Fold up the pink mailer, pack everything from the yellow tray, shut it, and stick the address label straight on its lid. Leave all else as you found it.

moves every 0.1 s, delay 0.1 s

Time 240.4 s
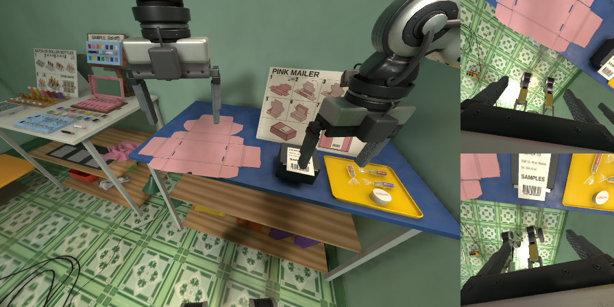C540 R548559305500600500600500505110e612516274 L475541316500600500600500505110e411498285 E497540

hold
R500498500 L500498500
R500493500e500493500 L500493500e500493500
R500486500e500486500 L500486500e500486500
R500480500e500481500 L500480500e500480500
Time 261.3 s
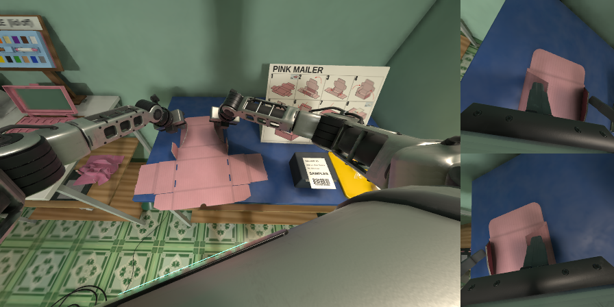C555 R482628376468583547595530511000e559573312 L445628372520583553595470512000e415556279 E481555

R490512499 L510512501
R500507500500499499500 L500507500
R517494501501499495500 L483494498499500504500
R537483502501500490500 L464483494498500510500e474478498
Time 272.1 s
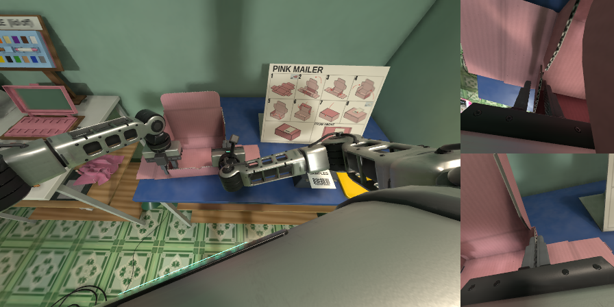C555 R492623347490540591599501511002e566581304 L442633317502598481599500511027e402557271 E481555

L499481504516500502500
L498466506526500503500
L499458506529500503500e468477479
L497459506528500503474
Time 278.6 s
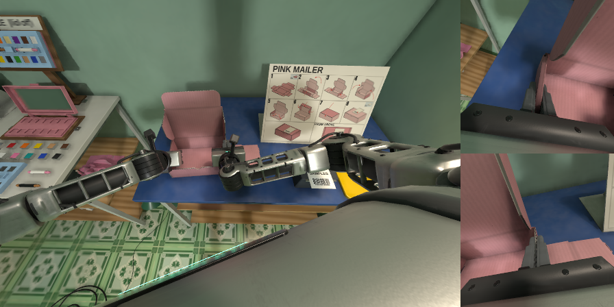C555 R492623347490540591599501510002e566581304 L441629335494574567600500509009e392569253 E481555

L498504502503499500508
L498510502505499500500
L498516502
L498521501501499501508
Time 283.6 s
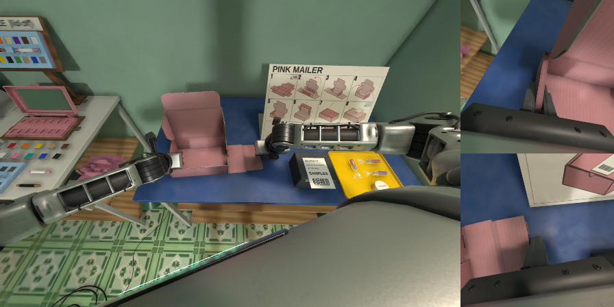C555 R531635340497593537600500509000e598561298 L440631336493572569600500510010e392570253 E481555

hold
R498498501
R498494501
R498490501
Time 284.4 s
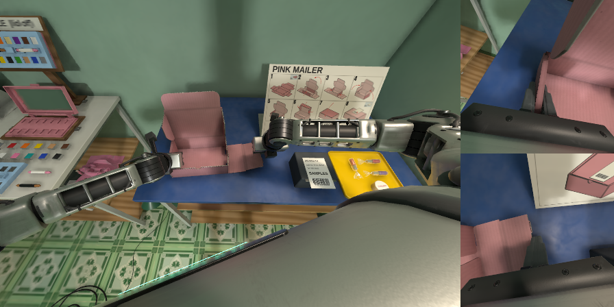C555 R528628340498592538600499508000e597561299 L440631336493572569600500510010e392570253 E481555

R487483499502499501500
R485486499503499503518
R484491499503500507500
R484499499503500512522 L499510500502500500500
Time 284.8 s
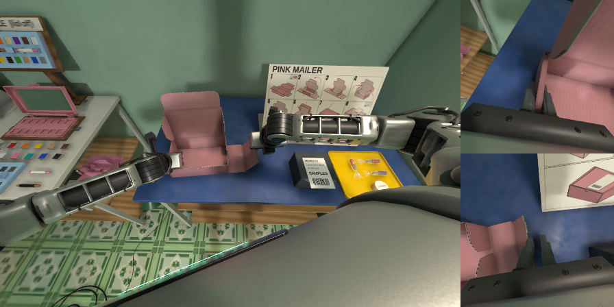C555 R524622340496591542600501508017e596561300 L440631336493572569600500510010e392570253 E481555

R485506499503500515500
R487504499503500517518
R490497499503501519500
R489492499503501519516
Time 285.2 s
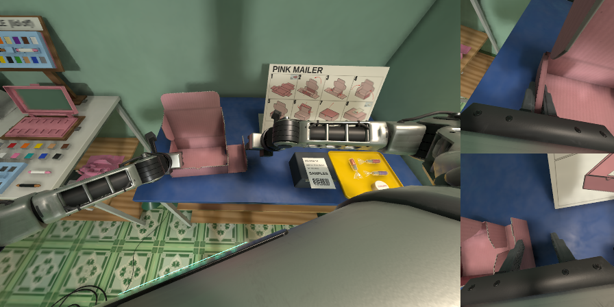C555 R519622339476585546597523508054e600560297 L440631336493572569600500510010e392570252 E481555

R484491499503501519500
R476493499502501519500
R470495498502502518500e496511498
R466498498502502514500e488518502
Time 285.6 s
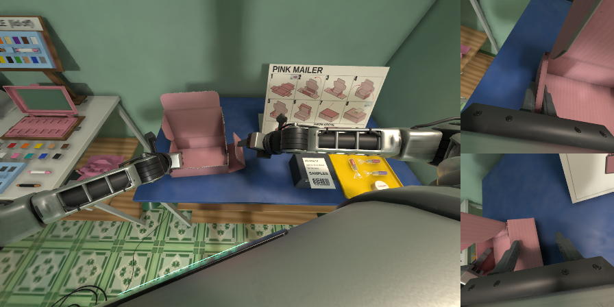C555 R511619338455574550587548508070e604560292 L440631336494572569600500509010e392570252 E481555

R466501497502501508500
R469503498502501501496
R471506498501500496500
R472507498501499492486
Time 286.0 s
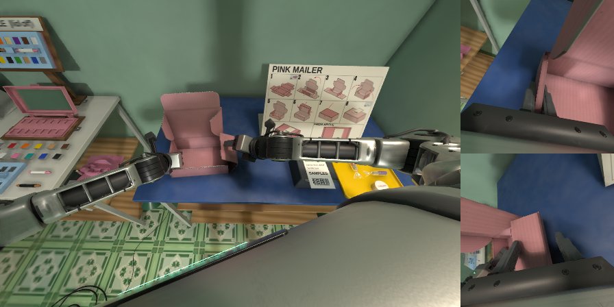C555 R498618337449567554582556507066e597568293 L440631336493572569600500510010e392570253 E481555

R477506498501500488500
R484506501502501484496
R489509504502500480500
R494516507502500478490e464506517
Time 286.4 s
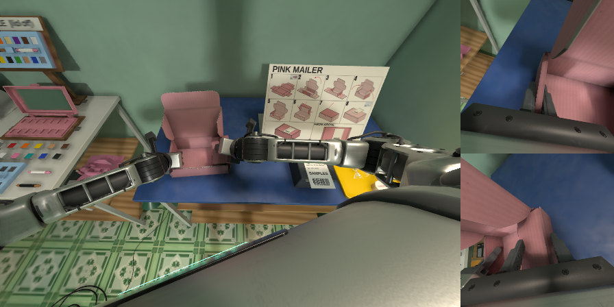C555 R489620336463574556591540508052e584576299 L440631336493572569600500509010e392570253 E481555

R500522508502500478500
R502523508502500482490
R505519508503500486492
R505513507504500489491
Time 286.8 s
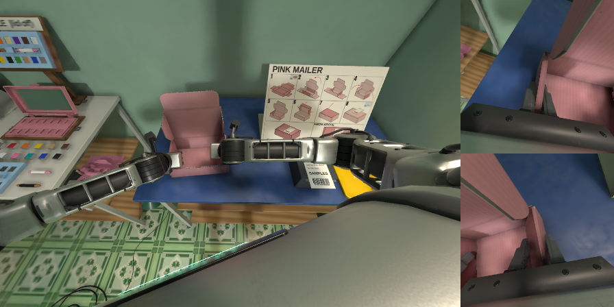C555 R489628339486579559599511509033e570579304 L440631336492572569599500510010e392570253 E481555

R507505507504500491500
R507499505503500494471
R508498505504501497500
R502497503505501500500
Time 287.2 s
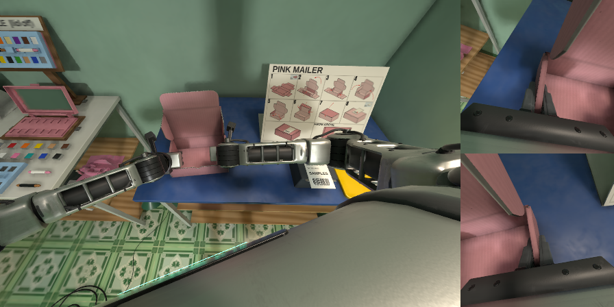C555 R492629340494577563600500510009e567580304 L440631336493572569599500510010e392570252 E481555

R502497503506501500500
R501497504506501500500
R501498504
hold
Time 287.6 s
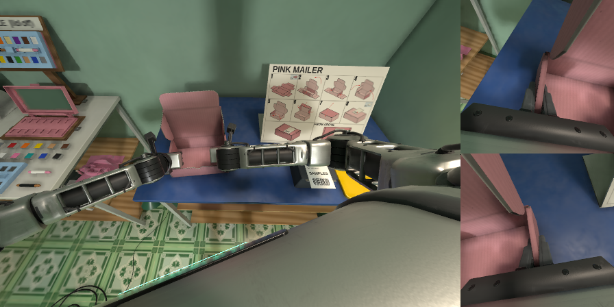C555 R492629340494575566600499509008e567580304 L440631336493571570600500510010e392570252 E481555

hold
hold
R501504504505501501508
R501510504507501501500
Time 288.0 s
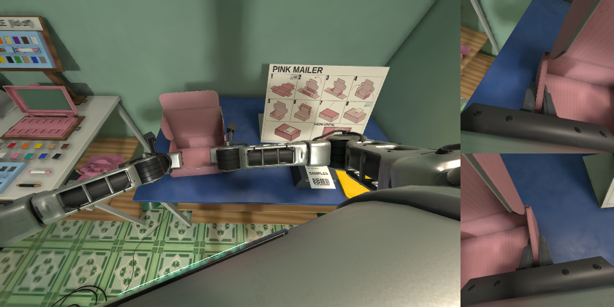C555 R492629340493574567600500510009e567580304 L440631336493571570599500510010e392570252 E481555

R501515503
R502520501502501500508
R502520501
R502518501
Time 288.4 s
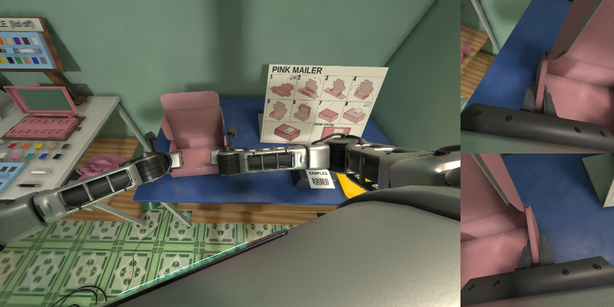C555 R492631341493572569600501509010e567582303 L440631337493572569599500510010e393570253 E481555

hold
hold
hold
hold
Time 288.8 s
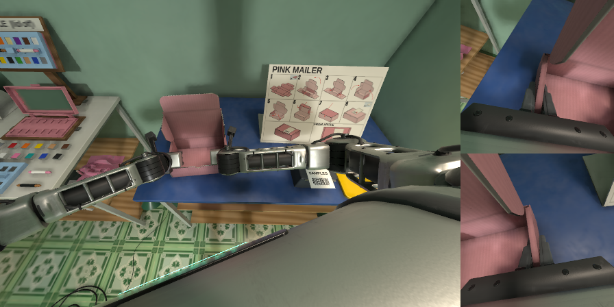C555 R492631341493573569600501509010e567582303 L440631337493572569599500510010e393570253 E481555

R502509502503500499510e500500500 L500507501502501500510
R502502502503500499518 L500503502502501500519
R501498502 L499499502502501500500
R501494501 L499495501
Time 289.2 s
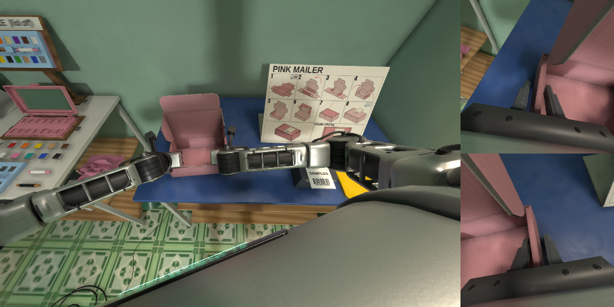C555 R492630341494573568600500509028e567581303 L441631336494572569600500509029e392569253 E481555

R501485495498500500500 L499486495497500500500
R502475488492500500500 L500475487492500499500
R501466480488500500500 L501467480488500499500
R505462475487501499512e501488509 L501466477487500498494e487474503
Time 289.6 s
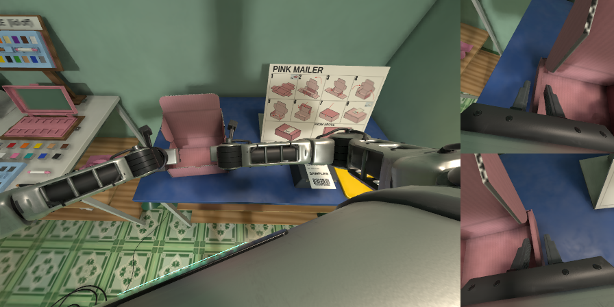C555 R493623337494577563600500509028e568579304 L440623332495577564600499509029e390566252 E481555

R524464474488502498500e516485506 L496477484489502493500
R545469477490504499503 L490491493491503487494
R560480492493511500500 L486497499492502484500
R567490508496520500500 L486497500493502483483
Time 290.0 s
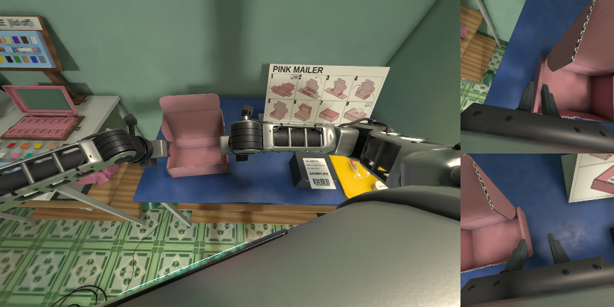C555 R506608327497586550600501505042e576573306 L438615327507586551599488507017e384557250 E481555

R569497518498525499500 L486498501494502483500
R569500520499526499500e544472482 L485498501494503483500
R570501517500526500500 L485496501494503483500
R571500512500526500500 L486496501494502483500
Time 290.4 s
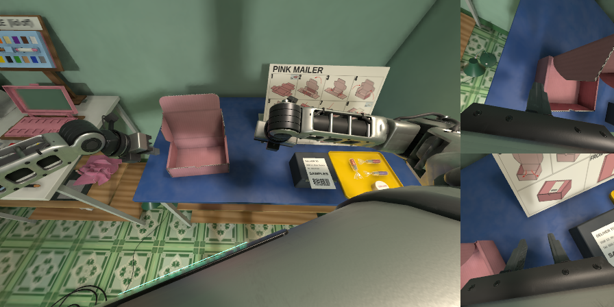C555 R539607335517588545594500465042e601560296 L431613327533585542592461506000e378553242 E481555

R572500505500526499500 L487496500494502483500
R572500500500526499500 L487496500494502484500
R571500497500526500500 L492498500496502489500
R571500496500525500500
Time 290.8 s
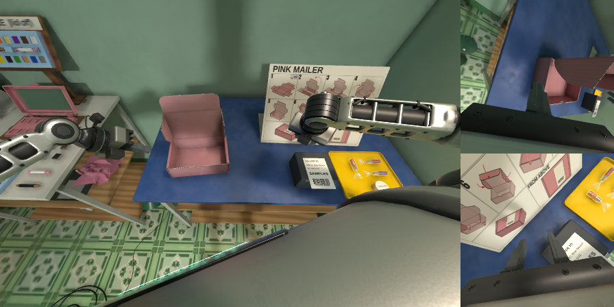C555 R566607336531588537577500436042e612547287 L426611327551579535582444508000e378554241 E481555

R571500495500525500500 L501501499
R571500494500525500500
R570500493500525499500
R569499493500525499500
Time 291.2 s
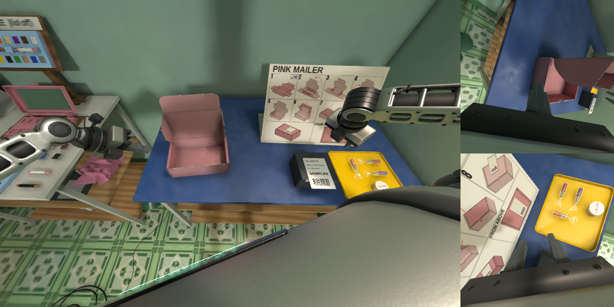C555 R596607334542588523548500412042e618527277 L426611327552578534581442507000e378554241 E481555

R569500494500525500500e502482487
R569501494500524500500e501489491 L500500500
R563509494500522500500
R553520495500519500500
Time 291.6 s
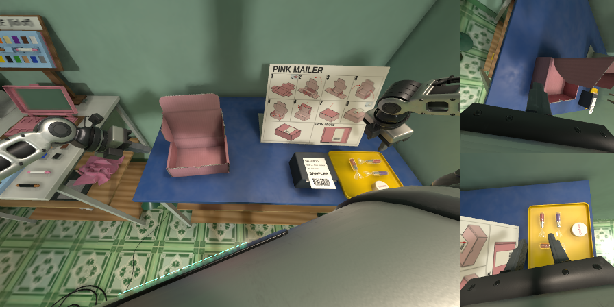C555 R626607332548588506513500401042e619518272 L426611327552578534581442507000e378554241 E481555

R532536497500512500500
R512545499
R501533500500500499500
hold
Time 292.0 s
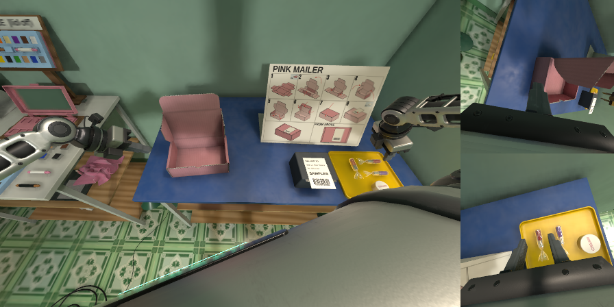C555 R638622331548588499498500400042e619526276 L426611327552578534582443507000e378554240 E481555

hold
R499500499
R499502500500500500494
R498508501500501500500
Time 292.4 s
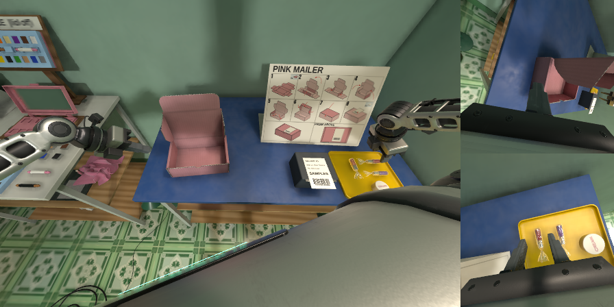C555 R637623331549587499499500400040e619528277 L426611327552578534582443507000e378554240 E481555

R498515501500502500500
R499521501
R499522500
R499516500
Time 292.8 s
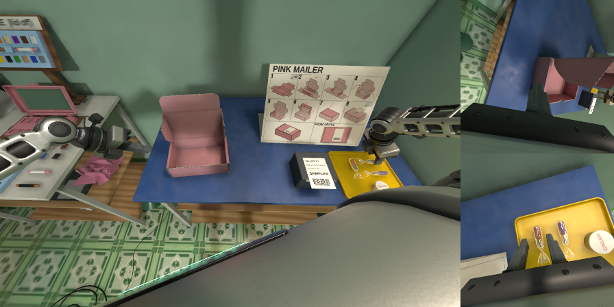C555 R637630331548587498497500400036e618533279 L426611327552578534582443507000e378554241 E481555

R500508500
hold
hold
R500500501500500500464
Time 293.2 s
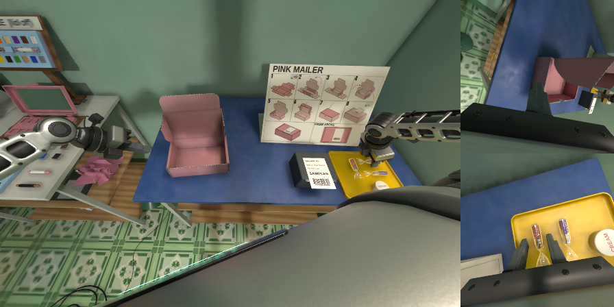C555 R637633331549587498497500400036e617536280 L426611327552578534581442507000e378554241 E481555

hold
hold
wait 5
R500499499
hold
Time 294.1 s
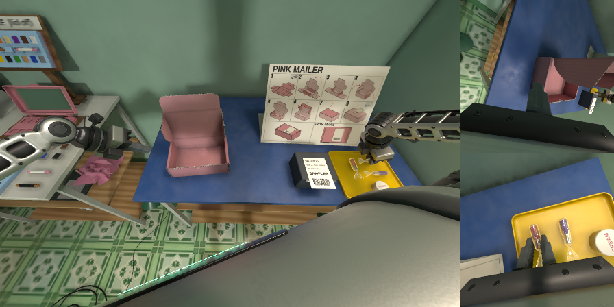C555 R637633331549587498497500400015e617536280 L426611327552578534582442507000e378554241 E481555

hold
hold
R500477500
R500453500
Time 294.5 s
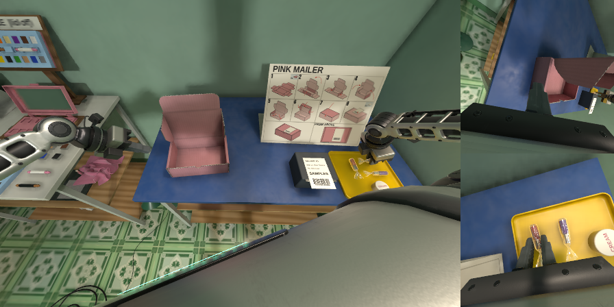C555 R637633331548587498497500400015e617536279 L426611327552578534582443507000e378554240 E481555

R496441500500499500500
R489447500500496500500
R469464503500489500500
R449481505499481500500
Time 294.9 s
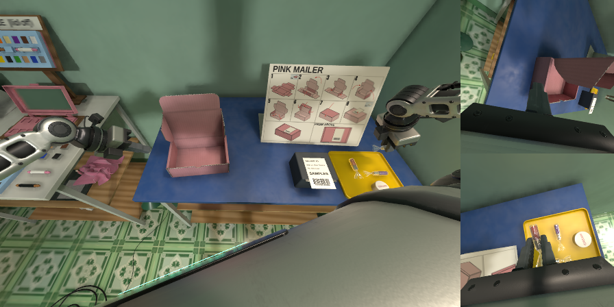C555 R631608331549587503505501400015e619518273 L426611327552578534582442507000e378554241 E481555

R438494505499477500500
R435500506500477501500
R433502506500476501500
R433502506500476500500
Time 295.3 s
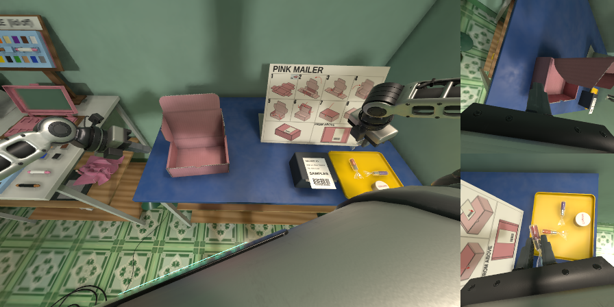C555 R607607333546587517534500406015e619520274 L426611327552578534582443507000e378554241 E481555

R433502505500476500500
R433502505500476500500
R433501506500476500500
R432501505500476500500e481546524
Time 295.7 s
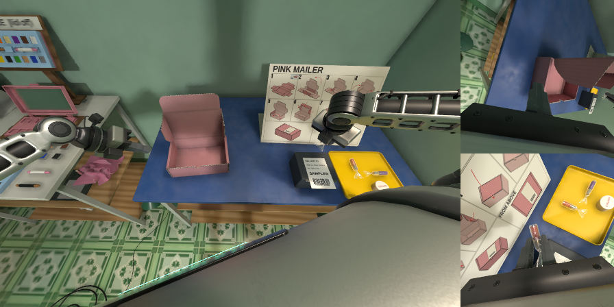C555 R578607335537587532565500424015e617535281 L426611327552578534582443507000e378554241 E481555

R432502503500476500500e476544525
R432502501500476500500e471542525
R432502497499475500500e468538524
R432501493500475500500e465534523
